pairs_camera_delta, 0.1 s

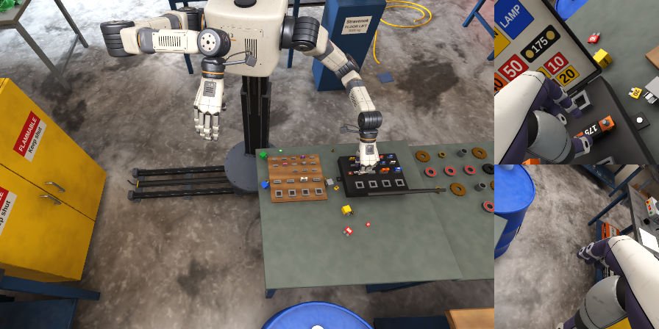R -86 -129 819, 4 50 86, -22 85 -48, 96, tips 15 -12 123, 21 106 124, 4 106 125, -13 107 122, -28 104 102. L 484 17 1174, 4 53 84, -5 -84 54, 12, tips 15 -27 124, 15 -66 126, 7 -43 73, -10 -41 66, -21 -39 59. Base. Camera 2019, -4 -50 -86

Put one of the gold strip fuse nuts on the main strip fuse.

R: position x=+0 y=+0 z=+0 | L: position x=-1 y=-12 z=-17 rotation rx=+0.1 ry=+1.8 rz=+3.0 grip=-1 thumb thumb_x=+0 thumb_y=-1 thumb_z=+0 index index_x=+0 index_y=+0 index_z=+0 middle middle_x=+0 middle_y=+0 middle_z=+0 ring ring_x=+0 ring_y=-1 ring_z=-1 little little_x=+0 little_y=+0 little_z=+0 | base forward=+0 left=+0 turn_left=+0.0
